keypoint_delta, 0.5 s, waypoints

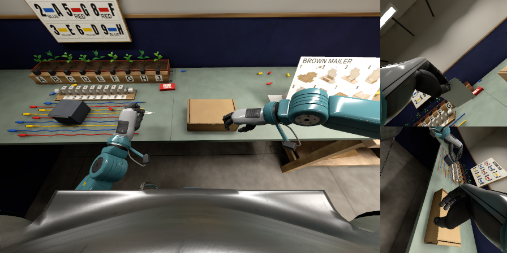R 171 412 258, 0 98 21, -94 -7 33, 31, tips 15 24 124, 21 70 126, 4 70 125. L -189 382 310, 7 58 82, -5 82 -57, 0, tips 15 -40 123, 20 -50 125, 5 -52 124. Base. Head 0 57. Camera 565, 0 84 54, 100 0 0

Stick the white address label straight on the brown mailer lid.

R499500500495500501504500499t500500501i500500500m500500500 L500499501500502499500502499t502489496i500511496m500504497 B518399499 E503500
